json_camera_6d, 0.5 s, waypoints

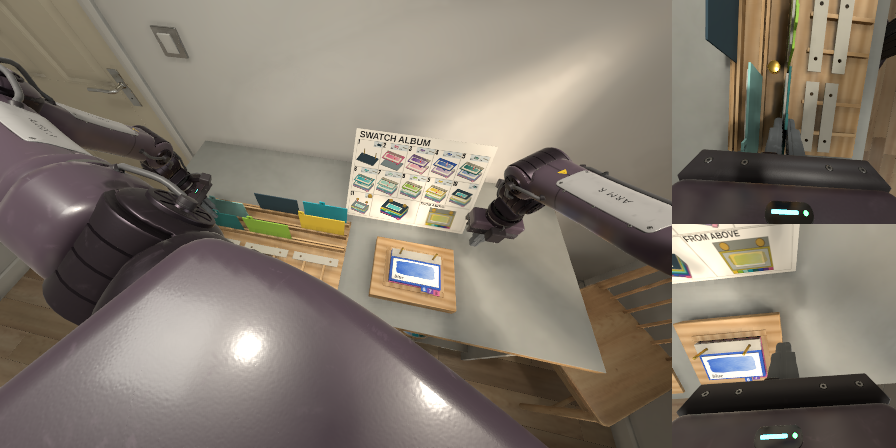R 385 48 675, 1 52 85, 98 17 -11, 0. L -393 -35 784, 25 56 79, -20 83 -52, 5. Base. Head 39 58. Camera 754, 0 -52 -85
{"right": {"position": [0.385, 0.048, 0.675], "rotation": [0.207, -0.836, 0.509, 0.978, 0.174, -0.113], "gripper": 0.000}, "left": {"position": [-0.393, -0.035, 0.784], "rotation": [0.946, 0.030, -0.324, -0.205, 0.829, -0.520], "gripper": 0.005}, "base": [0.000, 0.000, 0.000], "head": [0.674, 1.014]}

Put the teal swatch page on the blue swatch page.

{"right": {"position": [0.386, 0.048, 0.675], "rotation": [0.208, -0.836, 0.509, 0.978, 0.174, -0.113], "gripper": 0.000}, "left": {"position": [-0.385, -0.089, 0.681], "rotation": [0.924, 0.101, -0.370, -0.264, 0.867, -0.422], "gripper": 0.000}, "base": [0.000, 0.000, 0.000], "head": [0.674, 1.014]}
